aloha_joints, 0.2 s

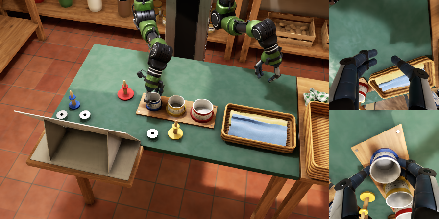R joints -27 10 97 -27 -78 -137, 539 -40 56, -1 0 -100, -96 30 1, 54, tips 0 -35 145, 12 36 146, -12 37 146. L joints 34 -11 132 -16 -84 -158, 347 440 127, 0 0 -100, 50 86 0, 31, tips 0 25 145, 12 -23 146, -12 -23 147. Torso joints 690. Base. Camera 1524 223 1187, -63 -13 -76, -22 97 1
[0.601, -0.193, 2.307, -0.279, -1.464, -2.763, 0.24, 0.000, 0.025, 0.145, 0.012, -0.023, 0.146, -0.012, -0.023, 0.147, -0.474, 0.172, 1.690, -0.477, -1.353, -2.385, 0.43, 0.000, -0.035, 0.145, 0.012, 0.036, 0.146, -0.012, 0.037, 0.146, 0.690, 0.000, 0.000, 0.000]

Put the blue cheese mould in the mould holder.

[0.601, -0.193, 2.307, -0.279, -1.464, -2.763, 0.25, 0.000, 0.025, 0.145, 0.012, -0.024, 0.147, -0.012, -0.024, 0.146, -0.474, 0.171, 1.689, -0.477, -1.351, -2.384, 0.46, 0.000, -0.037, 0.145, 0.012, 0.038, 0.147, -0.012, 0.039, 0.146, 0.690, 0.000, 0.000, 0.000]
